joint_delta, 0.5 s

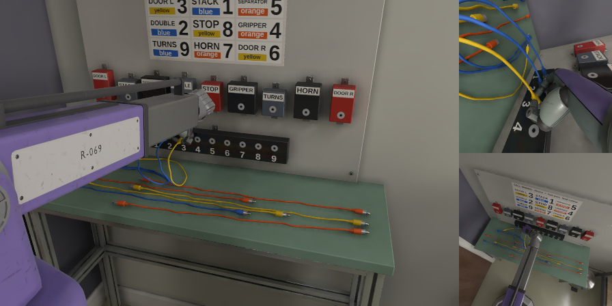R joints -15 80 238 49 -53 -119, 808 320 894, 55 16 -82, -20 98 5, 0, tips 19 37 104, 19 59 103, 7 32 70, -8 29 64, -17 31 56. Torso joints 692. Base. Camera -33 -403 1367, 76 49 -42, 54 -84 -1

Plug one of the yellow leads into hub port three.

R499502514499499503500t502521485i504484489m500500500r500500498l501500501 B500500500
